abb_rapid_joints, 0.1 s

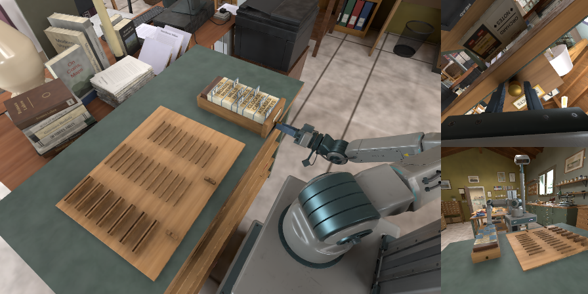R joints 133 84 41 121 62 45 -142, 276 -358 15, 100 -4 1, 3 81 58, 34. Torso joints 565. Base. Camera 156 260 697, 32 -50 -81, -86 -52 -2
MoveAbsJ [133.3,83.6,41.0,121.3,62.0,44.8,-142.0], vmax, fine, tool0;
g_MoveTo 33.5;
Set_torso [565.1];
Set_base [0.0,0.0,0.0];

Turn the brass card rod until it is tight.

MoveAbsJ [136.1,85.9,43.9,121.4,57.7,40.9,-160.2], vmax, fine, tool0;
g_MoveTo 30.5;
